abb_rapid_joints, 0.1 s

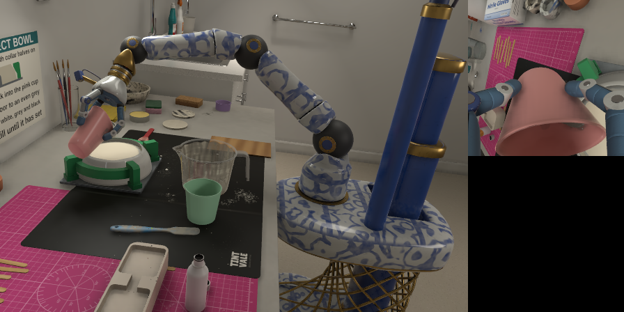R joints 25 50 47 61 8 59 110, 698 143 160, 24 66 -71, -24 -67 -71, 63, tips 0 -41 146, 31 16 145, -38 19 146. Torso joints 379. Base. Camera 293 1059 549, 3 -91 -41, -99 -8 10
MoveAbsJ [24.8,49.8,46.7,61.5,7.9,59.2,110.1], vmax, fine, tool0;
g_MoveTo 62.9;
Set_thumb [0.0,-41.3,145.7];
Set_index [31.0,16.1,145.2];
Set_middle [-37.6,18.7,145.8];
Set_torso [378.5];
Set_base [0.0,0.0,0.0];

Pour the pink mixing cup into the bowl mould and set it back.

MoveAbsJ [29.5,51.6,50.6,65.6,11.9,54.8,104.6], vmax, fine, tool0;
g_MoveTo 48.1;
Set_thumb [0.0,-23.6,140.8];
Set_index [17.2,6.7,140.2];
Set_middle [-20.5,3.8,139.8];
Set_base [-0.1,0.0,0.0];
